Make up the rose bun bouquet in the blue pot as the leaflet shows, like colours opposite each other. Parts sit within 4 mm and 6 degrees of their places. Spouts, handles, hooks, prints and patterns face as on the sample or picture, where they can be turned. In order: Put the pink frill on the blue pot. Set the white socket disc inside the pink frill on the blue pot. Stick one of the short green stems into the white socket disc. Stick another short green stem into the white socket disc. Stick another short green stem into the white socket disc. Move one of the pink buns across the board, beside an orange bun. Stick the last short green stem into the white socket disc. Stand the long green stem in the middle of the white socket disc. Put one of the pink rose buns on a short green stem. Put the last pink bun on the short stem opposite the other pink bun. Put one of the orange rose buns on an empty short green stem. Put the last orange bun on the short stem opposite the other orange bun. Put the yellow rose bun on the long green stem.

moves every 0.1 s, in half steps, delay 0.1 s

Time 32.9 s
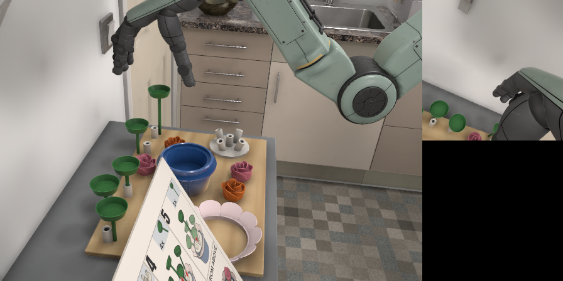C532 R478577430500600500406500535115t519487648i527625649m505626650r484626645e571578423

hold
R507510493500504500500
R518524483500510500500
R531544469500518500500
R544562459500526500500
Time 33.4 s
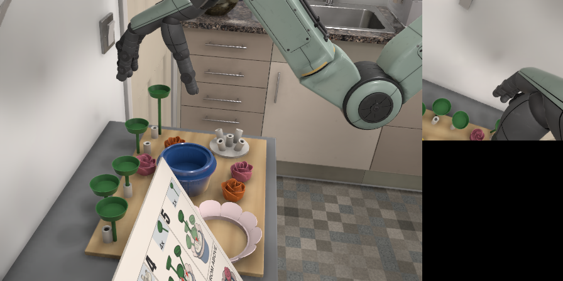C532 R481580428500600500408500540115t519487648i527625649m505626650r484626645e573580422

R551572451500530500500
R553576449500530500500
R551576449500530500500
R551576449500532498500
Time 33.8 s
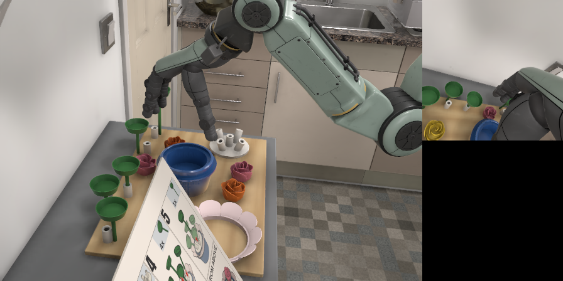C532 R492597417499600500420500560115t519487648i527625649m505626650r484626645e586589415

R551578449500532498500
R551578449500532498500
R549578452500530498500
R546576456500528500500
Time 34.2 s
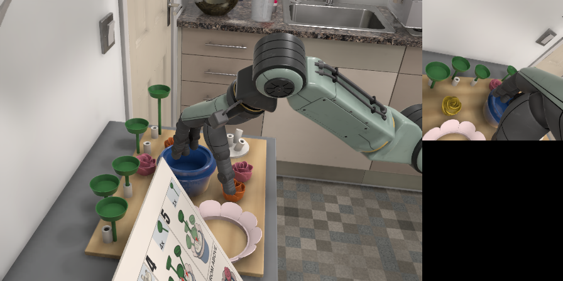C532 R503614406500600500437500578115t519487648i527625649m505626650r484626645e598594410

R535568466500524500500
R521552478500516498500
R511530490500508498500
R504510497
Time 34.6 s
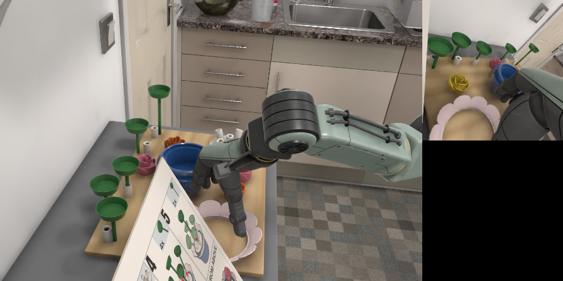C532 R510627399500600500450500587115t519487648i527625649m505626650r484626645e604596408

hold
hold
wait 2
Rt500498500i500503499m500501500
Rt500490496i500512494m500507496r500503498
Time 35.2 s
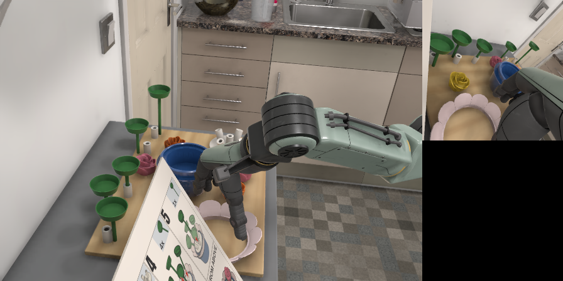C532 R510628399500600500450500587115t519487648i527625649m505626650r484626645e604596407

Rt499481490i500520488m500512492r500512493
Rt502475483i500524482m500522485r500523485
Rt503479484i500520481m500521484r500524482
Rt501487487m500514488r500515487
